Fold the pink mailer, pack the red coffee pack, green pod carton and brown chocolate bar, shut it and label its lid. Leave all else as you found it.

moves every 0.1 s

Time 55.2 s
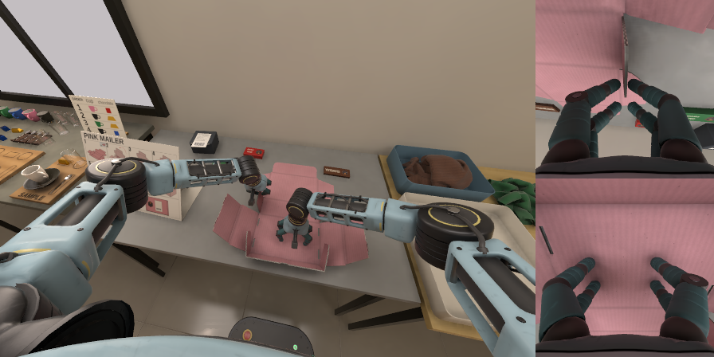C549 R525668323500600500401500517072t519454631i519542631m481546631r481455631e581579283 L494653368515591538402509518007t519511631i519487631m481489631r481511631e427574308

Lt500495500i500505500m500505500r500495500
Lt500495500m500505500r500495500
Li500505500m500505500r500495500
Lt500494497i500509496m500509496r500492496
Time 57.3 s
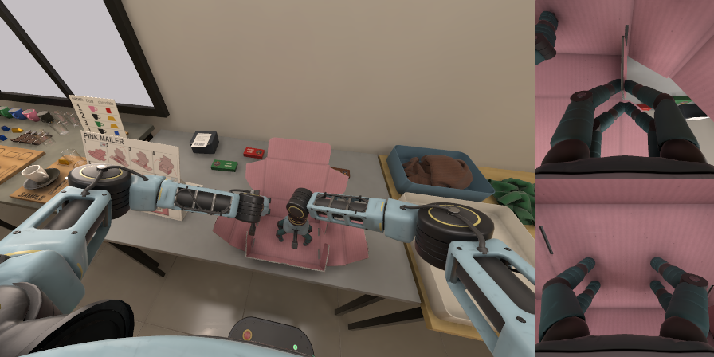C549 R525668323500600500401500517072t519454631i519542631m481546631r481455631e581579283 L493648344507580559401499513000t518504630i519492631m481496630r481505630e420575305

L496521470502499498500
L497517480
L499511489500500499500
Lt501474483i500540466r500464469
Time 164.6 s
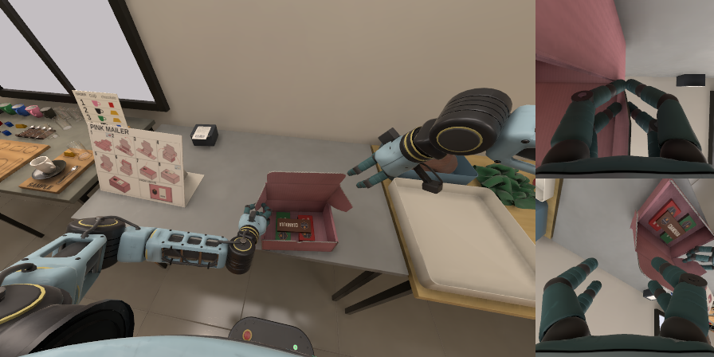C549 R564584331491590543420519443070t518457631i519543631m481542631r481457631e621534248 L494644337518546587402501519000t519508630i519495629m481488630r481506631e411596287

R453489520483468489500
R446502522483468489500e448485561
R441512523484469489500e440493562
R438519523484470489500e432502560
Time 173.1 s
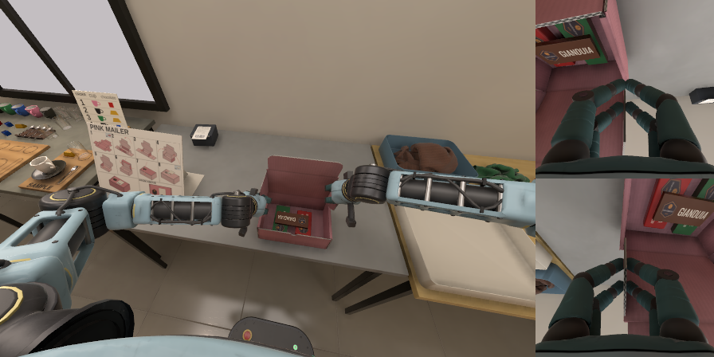C549 R557624337506586550400502508000t518494629i519507630m481506630r481494630e612549267 L495635340518575564405497530000t519507630i519494630m481492631r481507631e408582296

R492500498502518503500 L518500493500477495500
R492500499502517504500 L517500494500479495500
R494500499501513503500 L512500495500485497500
hold
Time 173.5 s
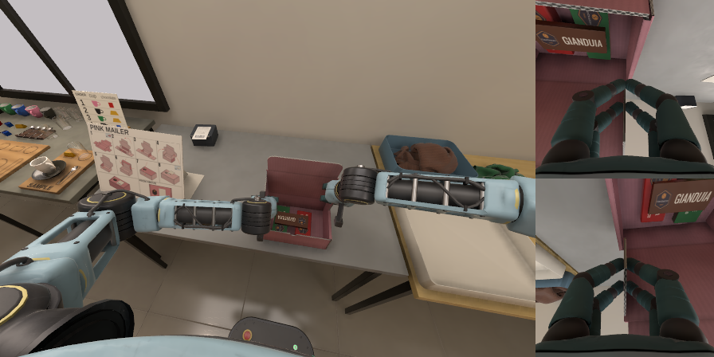C549 R555624337511586550403498525000t518494629i519507630m481506630r481494630e609551270 L499635338508575566400502510000t519507630i519494630m481492631r481507631e419588298

hold
hold
hold
R499504492507500498500 L500506496507500499500
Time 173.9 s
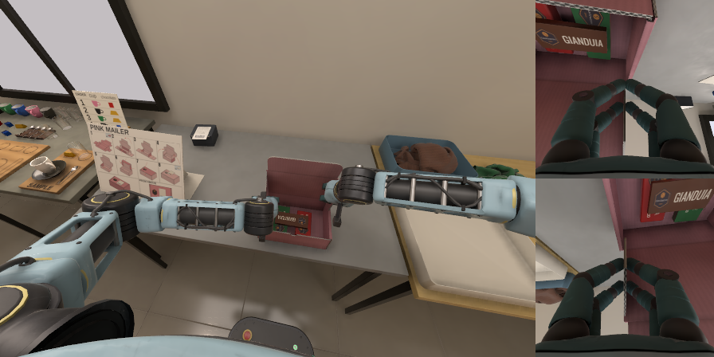C549 R554624337512586550404498527000t518494629i519507630m481506630r481494630e608551270 L500635338506574567400502507000t519507630i519494630m481492631r481507631e420588298

R498509486514500497500 L499513493514501498500
R498513481519499496500 L498518490519501497500e497513491
R498515481520498496500 L497520490520503497500e497513490
R499516482519495495500 L495520492520505498500e495511490
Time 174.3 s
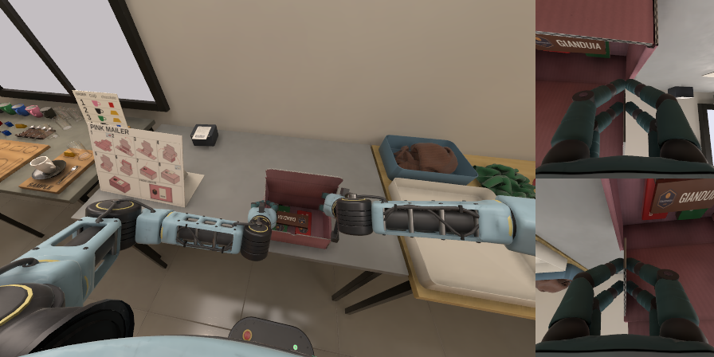C549 R554628332515573566403497525000t518494629i519507630m481506630r481494630e610555269 L499641336509559580400503509000t519507630i519494630m481492631r481507631e420592296

R500515484517493494500 L493519493518508500500e493508491
R500511488512494495500 L494513495513507501500
hold
Rt500525484r500539467 Lt501495498i500511495m500512495r500487494
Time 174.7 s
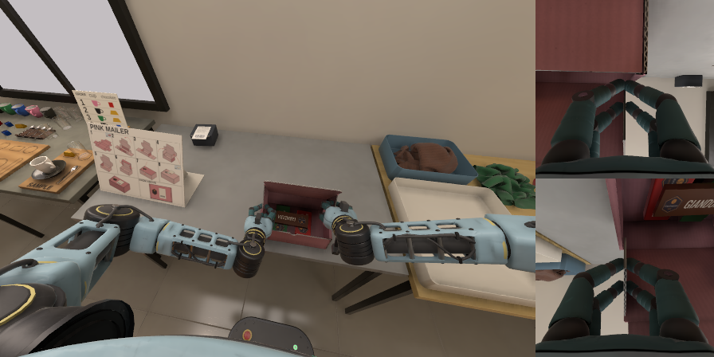C549 R554630329514563576402499519000t518494629i519506630m481506630r481494630e610559268 L498643335515547587401501516000t517506629i519493631m481492631r481508632e417593294

Lt501484491i500526483m500527483r500471481
Lt501476483i500538468m500538469r500460466
Lt501475483i500538467m500538468r500459465
Li500537468
Rt500513493i500479487m500478487r500523486 Lt502477485
Rt500500499i500499500m500499500r500499500
Rt500498500i500502500m500502500r500498500
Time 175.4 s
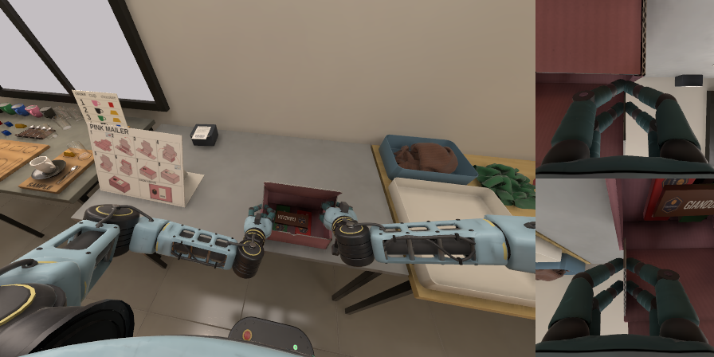C549 R554630329514563576402499519000t518492630i519507630m481507630r481492631e610560268 L497644335515547587401501516000t517504628i519495630m481494630r481506631e417593293

Rt500496500i500504500m500504500r500496500
Rt500490500i500511500m500511500r500489500
Rt500485501i500515501m500515500r500485500
Rt500484501i500511501m500512501r500488500
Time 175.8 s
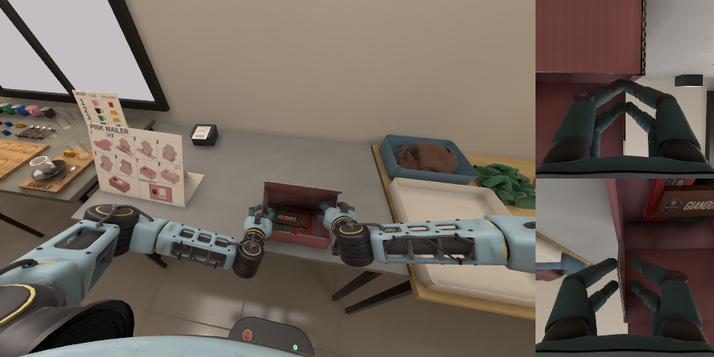C549 R554631329514563576402499519022t518480630i519518631m481518631r481481631e610560268 L498643335515546587401501516000t518504628i519495630m481494630r481506631e417593293

Rt500492501r500494500
Rt500499500
Ri500501500
Rt500502500
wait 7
R500495494500499500500
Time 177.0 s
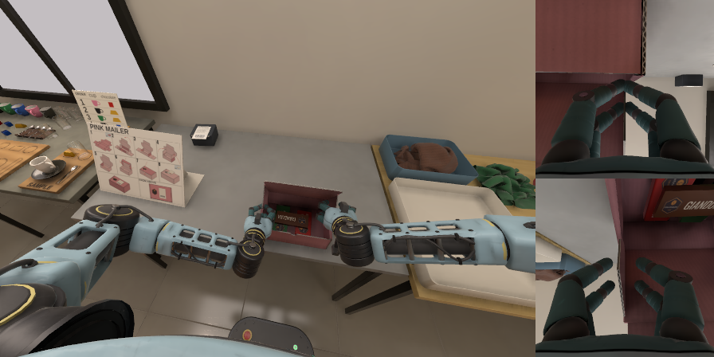C549 R554631329514563576402499519029t518477631i519522631m481522631r481477631e610560268 L498643335515546587401501516000t518504628i519495630m481494630r481506631e417593293

R499487485499498499500e504490496
R498479477498497499500
R496476473
R500480476499499499500
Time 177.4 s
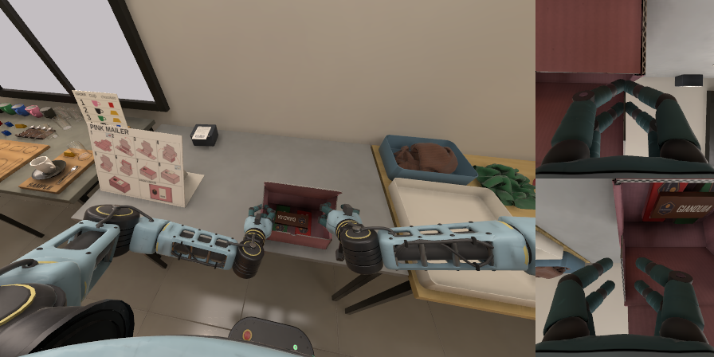C549 R553626323513564576401500516029t518477631i519522631m481522631r481477631e613556266 L498644335515546587401501516000t518504628i519495630m481494630r481506631e417594293

R509488483
R521494490
R535498492e526503458 Lt501477485
R545495497499498499500t500488500i500513500m500513500r500488500
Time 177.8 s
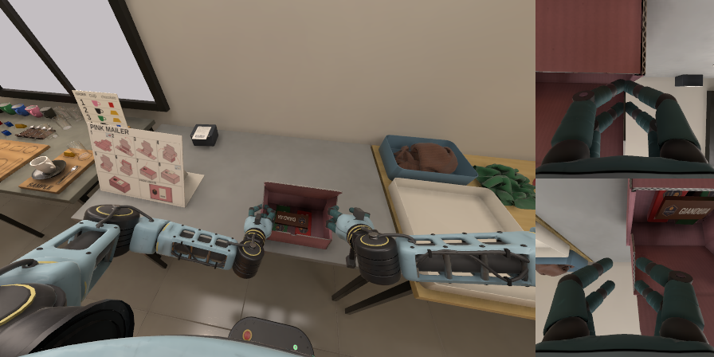C549 R559622318513564575401501516029t518477631i519522631m481522631r481477631e619555258 L498644335515546587401501516000t518504628i519495630m481494630r481506631e418593293

R550487503497495498500t500480500i500521500m500521500r500480500
R543471509494488495500e522489437
R527454511489481492500e515484449
R512440512486475490500e507480468
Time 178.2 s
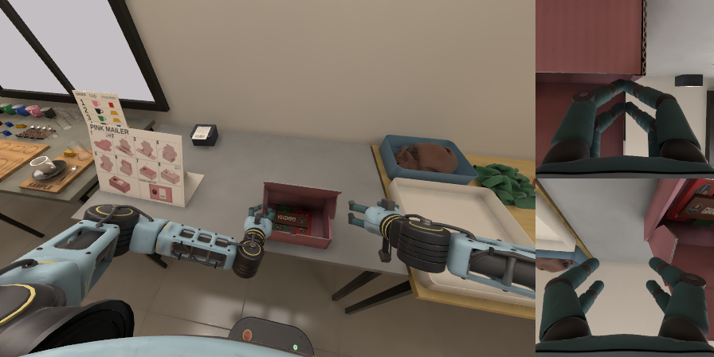C549 R573615320508569572400507505067t518458631i519541631m481541631r481460631e627552238 L497644335515547587401501516000t518504628i519495630m481494630r481506631e417593293

R501433513485471489500e501476487
R494433514484469489500e497471503
R489437514483468489500r500499500
R482446515483467489500
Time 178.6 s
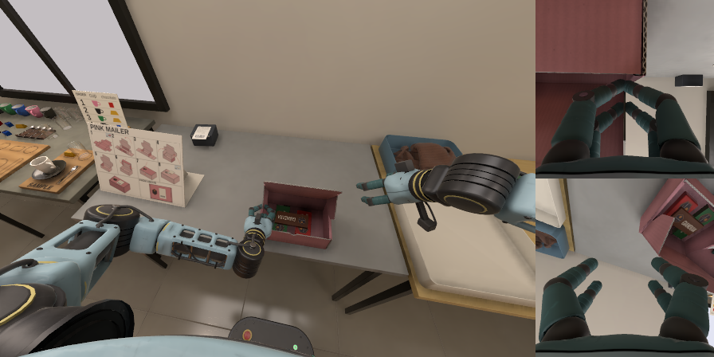C549 R573594325496581558406517470070t518457631i519543631m481543631r481458631e626543236 L497644335515547587401501516000t518504628i519495630m481494630r481506631e417593294

R473458516483467488500
R464471517482467488500
R456484519482468488500
R449496521483468488500e455477563
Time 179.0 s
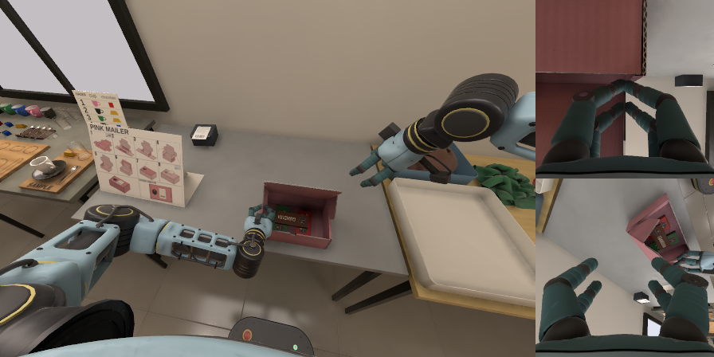C549 R563583330489592537427518434070t518457631i519543631m481543631r481457631e618533252 L497644335515547587401501516000t518504628i519495630m481494630r481506631e417594293

R443508522484469489500e447485564
R439516522484470489500e439493563
R437521522485471489500e432503560
R439522521486473490500e428509553
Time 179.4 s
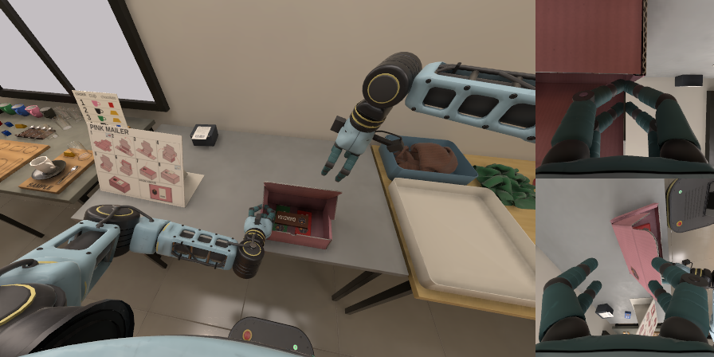C549 R544587338493599514457510410070t518457631i519543631m481543631r481457631e599529273 L498644335515547587401501516000t518504628i519495630m481494630r481506631e417594293

R443522519487475491500
R456517514490480493500
R473511507
hold
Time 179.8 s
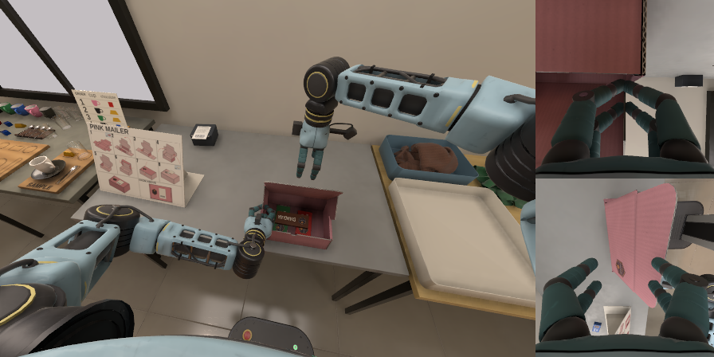C549 R529592343499600500480500402070t518457631i519543631m481543631r481457631e579533285 L498644335515547587401501516000t518504628i519495630m481494630r481506631e418593293

hold
hold
hold
hold
hold
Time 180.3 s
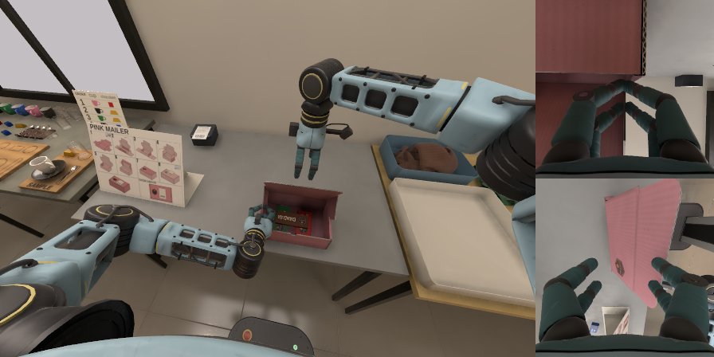C549 R528593343500600500482500402070t518457631i519543631m481543631r481457631e578534285 L498644335515547587401501516000t518504628i519495630m481494630r481506631e418593293

R500512498
R500524496
R499533489
R497534481e508508500
